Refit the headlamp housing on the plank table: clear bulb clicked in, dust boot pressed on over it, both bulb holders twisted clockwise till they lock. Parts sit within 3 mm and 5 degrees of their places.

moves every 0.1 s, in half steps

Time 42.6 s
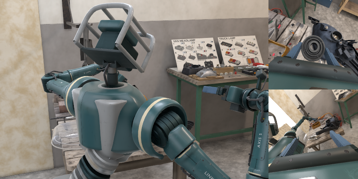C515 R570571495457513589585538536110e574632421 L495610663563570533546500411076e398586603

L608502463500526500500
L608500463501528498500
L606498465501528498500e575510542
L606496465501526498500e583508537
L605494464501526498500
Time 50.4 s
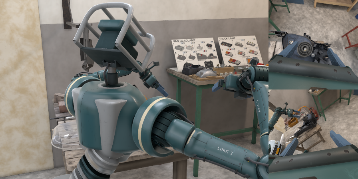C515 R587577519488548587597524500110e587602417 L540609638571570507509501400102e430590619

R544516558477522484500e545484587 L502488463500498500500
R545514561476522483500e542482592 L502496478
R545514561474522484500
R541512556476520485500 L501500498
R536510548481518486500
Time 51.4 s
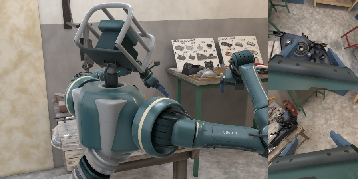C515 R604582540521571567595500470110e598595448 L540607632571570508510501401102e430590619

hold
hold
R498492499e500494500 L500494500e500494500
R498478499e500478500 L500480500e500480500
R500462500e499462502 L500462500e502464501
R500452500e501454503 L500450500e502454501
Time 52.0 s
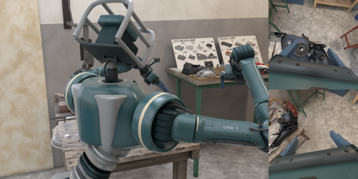C515 R604576540521571567595500470110e598590448 L540601633571570508510501401102e430586619

R500452500e500456504 L500452500e502458501
R500456500e501456503 L500454500e503460499
R500462500e499458497 L500464500e500460500
R500476500e499470494 L500476500e498466499
hold
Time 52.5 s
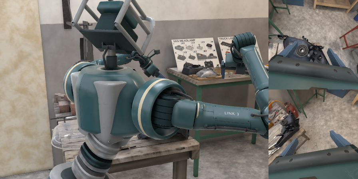C515 R603567540521571567595500470110e598580448 L540592632571570508510501401102e430575619

hold
hold
hold
hold
L500500500 B501499502
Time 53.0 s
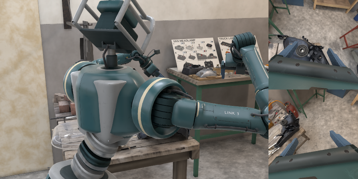C515 R604567540521571567595500470110e598580448 L540592633571570508510501401102e430575619

B503496506
B507491512
B512487519
B516483526
B519479533
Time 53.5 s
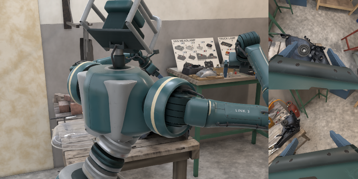C515 R607567546517571568597500475110e607580454 L539592635571570512515501401102e430575615

B522475538
B525472543
B528470547
B531468551
B533466554
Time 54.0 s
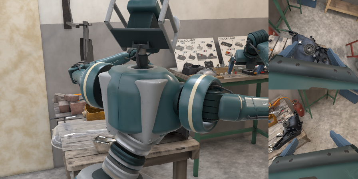C515 R618567568505571570600500493110e632580474 L535592643567570524533501406102e430575605

B534464556
B535463558
B535463558
B535463558
B534464557
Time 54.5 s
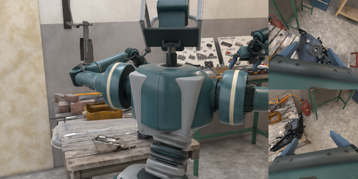C515 R626567595490571570599500514110e658580506 L529592651561570538552501415102e434575592

B533465555
B532466553
B530468549
B527471545
B523475540
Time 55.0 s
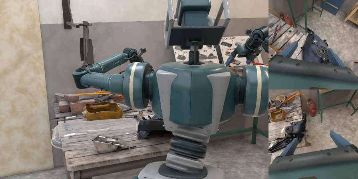C515 R627567619477571567595500532110e676580539 L522592657553570548567501426102e440575581

B520478535
B517481529
B513485523
B509490516
B505494509
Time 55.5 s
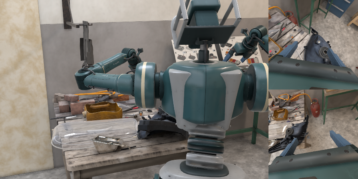C515 R626567631471571565592500540110e682580558 L518592659548570553573501432102e443575575

hold
B501499501
B501498503
B501496506
B501494508
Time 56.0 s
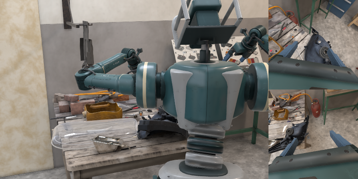C515 R626567632471571564591500541110e683580560 L517592659548570553574501433102e444575574

B501492509
B502490511
B502489513
B502488516
B503487518
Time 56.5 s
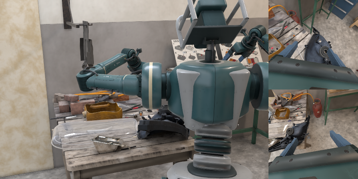C515 R625567635467571563589500546110e686580565 L516592656545570556577501436102e446575569

B503485519
B503484520
B504483523
B504481525
B504479527
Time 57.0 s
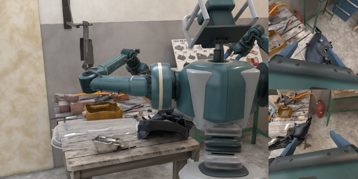C515 R624567641462571560585500553110e690580576 L513592653540570559582501443102e451575561

B504478528
B505477530
B506476531
B506474533
B506473535
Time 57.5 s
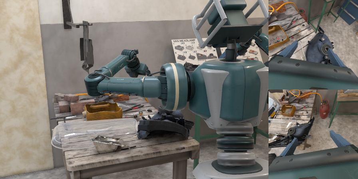C515 R622567649456571555578500562110e695580591 L510592648533570563588501453102e458575549

B506472537
B506471538
B506470539
B507469540
B507468542
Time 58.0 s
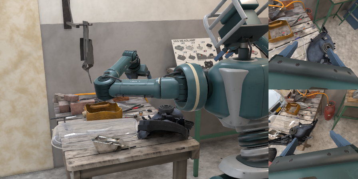C515 R617567657448571548568500573110e698580611 L507592641524570568594501466102e470575536

B508467543
B508466545
B508465546
B508464547
B508463547
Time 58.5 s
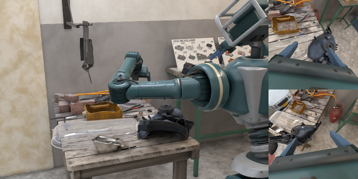C515 R610567667441571539555500583110e697580634 L504592632512570571598501482102e485575523

B508462548
B509462550
B509461551
B509461551
B509460552
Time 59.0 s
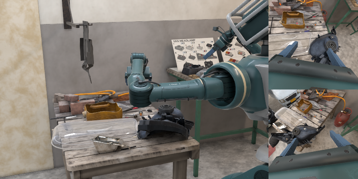C515 R601567676435571527539500592110e693580660 L503592622499570572600501500102e505575511

B510460553
B510459553
B510459553
B509458554
B509458554
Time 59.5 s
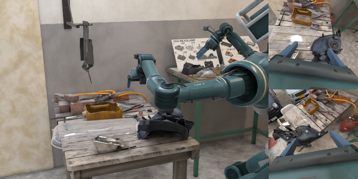C515 R590567684431571514520500598110e683580686 L504592612485570570598501520102e527575503

B510458555
B510458555
B510458555
B510458555
B510458555
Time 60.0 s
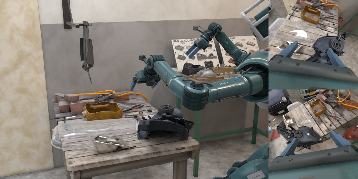C515 R577567689429571500500500600110e668580710 L508592601471570566592501539102e552575500

B510458554
B510458554
B510459554
B510459554
B509459554
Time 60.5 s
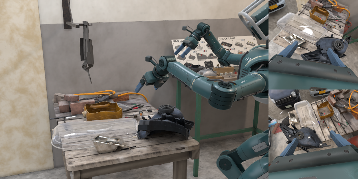C515 R563567692431571486480500598110e648580730 L513592592459570558582501557102e576575501

B509459553
B509459552
B510460552
B509461552
B509462551
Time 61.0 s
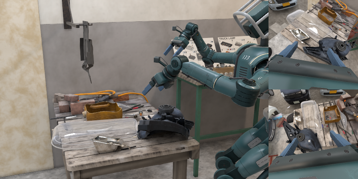C515 R550567692435571473462500592110e626580746 L519592584448570549570501572102e599575507

B509462549
B509462548
B508463548
B508464547
B508465546
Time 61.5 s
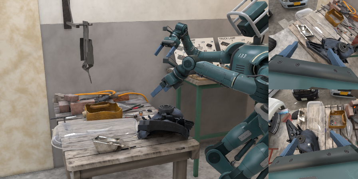C515 R538567690441571462446500584110e603580756 L527592578440570540556501583102e619575517

B508466544
B507467543
B507468542
B507469541
B507470539
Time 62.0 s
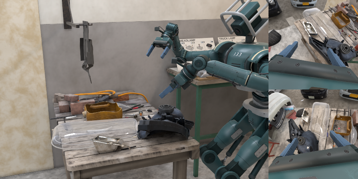C515 R528567686447571454435500576110e581580761 L533592574435570531544501590102e635575528

B506471538
B506472536
B506473535
B506474533
B505475532
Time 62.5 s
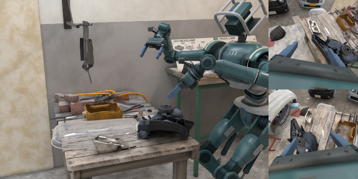C515 R520567682453571447425500566110e562580763 L540592572432570522532501595102e647575539

B504477530
B504479528
B504480526
B504481524
B504482523
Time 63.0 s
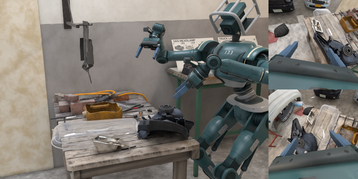C515 R514567678459571443419500558110e548580763 L545592570430570515522501598102e655575549

B504483521
B503485519
B502487517
B502489516
B502490514
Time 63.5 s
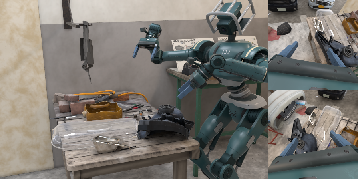C515 R510567674463571440415500552110e538580762 L549592569429570510515501599102e660575555

B502491511
B502492509
B501494507
B501496505
B500498503
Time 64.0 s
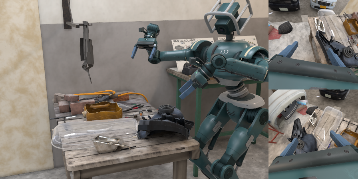C515 R509567673465571439413500550110e534580762 L550592569429570508512501599102e661575559

hold
hold
hold
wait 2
R500504500500498500500
R499516502504494500500
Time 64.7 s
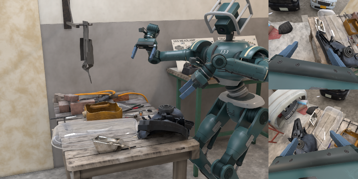C515 R509568673466571438413500549110e534580762 L550592569429570508512501599102e662575559

R497534505508488498500e505502515
R495554509512482496500e509500527
R493570515513476494500e513504532
R495584520514470492500e518508539
R497598528514466492500e523508547
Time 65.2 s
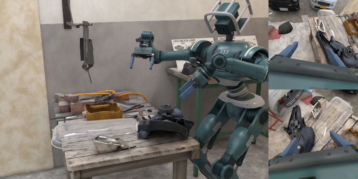C515 R507585677481579442404499530110e536581769 L550592569429570508512501599102e662575559

R498608537511466490500e527506552
R499614547507466488500e530504554
R500616557503468488500e533502553
R501618567497470489500e538500556
R501616578493476489500e541496556
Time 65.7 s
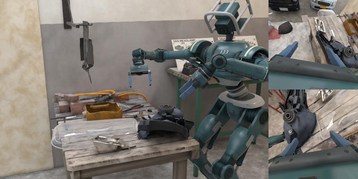C515 R507613689504582443400507503110e545582782 L550592569429570508512501599102e662575559

R500612587491484492500e545494556
R500606594490490496500e544490551
R501600602490494501500e547486550
R500592606492500505500e545486544
R503584610496504507500e544486539
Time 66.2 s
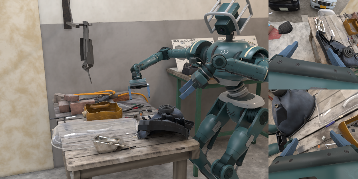C515 R507640714511577437401510495110e556579796 L550592569429570508512501599102e662575559

R505574606499506509500e540482534
R506564600501506510500
R506552589503506511500
R507540577504506509500
R505528557504504505500
